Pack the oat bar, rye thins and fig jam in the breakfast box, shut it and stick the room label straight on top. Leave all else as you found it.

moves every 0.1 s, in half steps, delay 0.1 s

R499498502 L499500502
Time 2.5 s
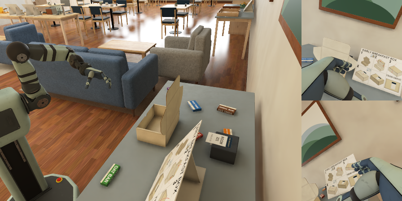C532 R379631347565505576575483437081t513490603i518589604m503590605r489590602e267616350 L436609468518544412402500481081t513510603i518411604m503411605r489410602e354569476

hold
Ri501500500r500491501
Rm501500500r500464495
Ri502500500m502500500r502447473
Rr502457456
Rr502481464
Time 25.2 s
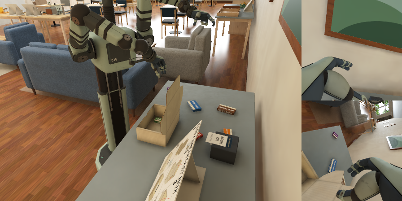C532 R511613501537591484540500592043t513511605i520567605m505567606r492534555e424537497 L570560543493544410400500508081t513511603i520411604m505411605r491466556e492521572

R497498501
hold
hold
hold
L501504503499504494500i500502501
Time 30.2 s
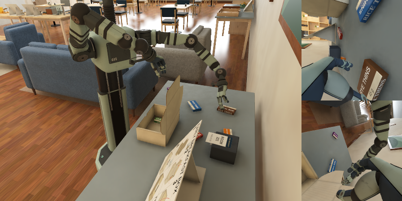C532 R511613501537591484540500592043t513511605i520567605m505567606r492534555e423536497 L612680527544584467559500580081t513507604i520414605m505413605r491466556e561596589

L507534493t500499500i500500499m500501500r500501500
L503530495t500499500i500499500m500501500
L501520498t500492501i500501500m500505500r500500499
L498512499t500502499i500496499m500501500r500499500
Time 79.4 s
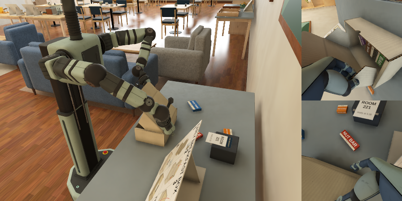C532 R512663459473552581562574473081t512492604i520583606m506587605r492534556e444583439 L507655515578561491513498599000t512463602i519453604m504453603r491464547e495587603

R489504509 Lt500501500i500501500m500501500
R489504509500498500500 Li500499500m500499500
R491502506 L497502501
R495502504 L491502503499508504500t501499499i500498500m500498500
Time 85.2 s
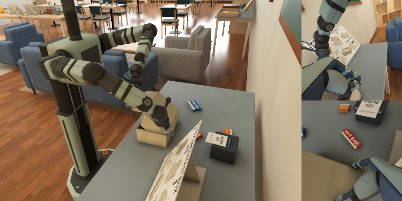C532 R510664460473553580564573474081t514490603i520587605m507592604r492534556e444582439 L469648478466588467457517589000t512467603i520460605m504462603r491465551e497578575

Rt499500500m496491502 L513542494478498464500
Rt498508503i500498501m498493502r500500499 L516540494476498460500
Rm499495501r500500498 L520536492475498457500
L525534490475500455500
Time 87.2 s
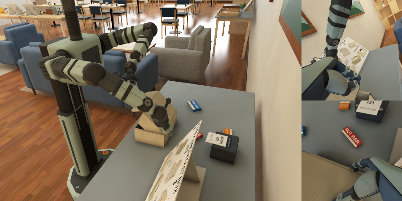C532 R509664461471552581562574474078t513494605i520583605m505586605r492535552e444582439 L470636477483589457461534586000t512465603i520460605m505458604r491465551e496571578

L525474488497500501500
L512488493
Ri500499500r500500501 Lt501497500
hold
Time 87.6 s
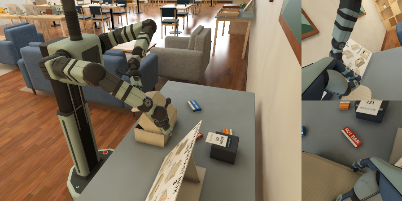C532 R510665461471552581562574475078t513493604i520583605m505586605r492534554e444582439 L474632475482588456461534585000t512465603i520460605m505458604r491465551e496569578

hold
Rm500498500 Lt501497499
hold
L499500502i500501500
hold
Rm500499500
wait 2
R497498501500498500500 L503510499498500499500
R500498500 L508522498498500496500
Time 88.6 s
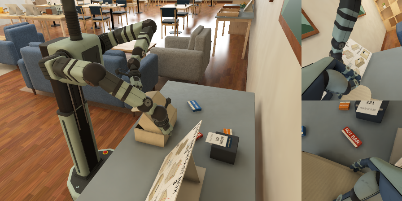C532 R510664461471552581562574475077t513494604i520582605m505585605r492534554e444582439 L474633475482588456461535585000t513464603i521459605m505458604r491465551e496571578

R502498497500498500500t499499500i500503500m500502500 L514534497496500492500
R502498497500496500500i500504500 L518542495494502491500
R501498498t500498500i500504500r500500502 L515544495492502487500i499502500
L511540498488502482500
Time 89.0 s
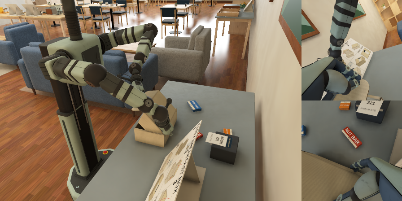C532 R510664460469552580563574476081t513493604i520586605m505586605r492534554e444584440 L478641474487587453463540584000t513464603i521459605m505458604r491465551e498579578

Rr500500501 L506534499484504473500
L503530499481506463500t500497499e503570502
L504528501481506456500e499578504
L506526502480508453500e497572498
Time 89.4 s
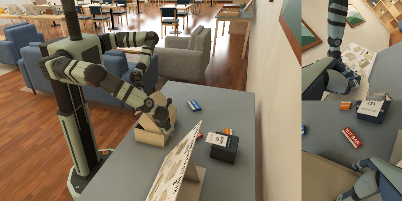C532 R510664460469552580563574476081t513492604i520585606m505587605r492534556e444584440 L479647473501583444475554580000t512465603i520460605m505459604r491465551e498589578

R499500502498498499500 L507526500481510452500e494562491
R496500502498498496500t499500500 L506526499483512453500e492554490
R493500503493496493500 L503528499489512459500
R492502504489494488500 L500530500491512463500
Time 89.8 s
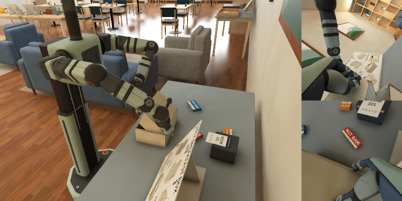C532 R510664460469553579564573476081t514491604i520585606m505587605r492534556e444583440 L481652473523571433502568573000t512465603i520460605m505458604r491465551e497602577

R491502506486494486500t498500500 L497530501494510465500
R489504505484494485500 L496532502497508469500
R491506506484492485500t497501500 L494530501498506477500
R491508506484492485500 L494526501498506482500
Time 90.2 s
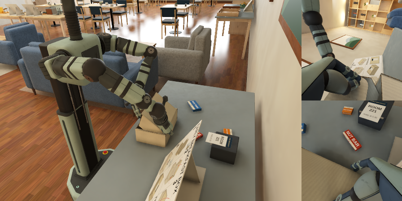C532 R509665461472565571573562472081t514491604i520585606m505587605r492534556e444576440 L481659473535560428526568569000t512465603i520460605m505458604r491465551e495610574

R491506506486494486500 L496524499499504487500
R490508508486494486500t496502500 L494520501498502492500
R490508508484494485500 L491514503
R488510507484496485500 L486506507499500497500
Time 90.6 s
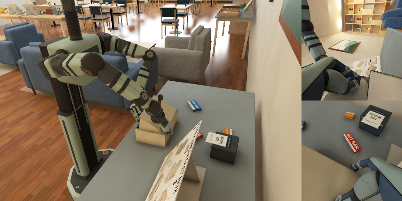C532 R508667461476575562580551470081t514490603i520586606m505587605r492534556e443571442 L480664474539556427533566568000t512465603i520460605m505459604r491465551e494615573

R488512507484496485500t495503500 L479500510
R490512508481496485500 L476496511
R491510506483496486500 L480496508
R493506503488496490500t496503500 L484498506
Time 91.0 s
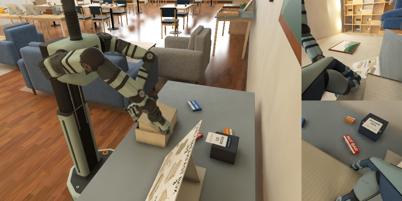C532 R507669462481583553585540467081t513491603i520586605m505587605r492534556e443568443 L476665475539555427534565568000t512465603i520460605m505458604r491465551e494616573

R494504501494498494500 L491498503
Rt497503500
hold
R498502499t498503500
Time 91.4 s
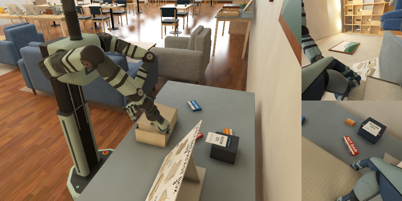C532 R507669462484586548588535466081t512492603i520586605m505587605r492534556e443567444 L475665476539556427534565568000t512465603i520460605m505458604r491465551e493616574

Rt498504500
hold
Rt498504501
L498498499
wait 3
R498494499t498503500m500501500 L499494502501498506500t501498499i499500500
R501484496t498501499i500503499m500503500 L502490501506492513500t500501500i501497500m500498500r500501502
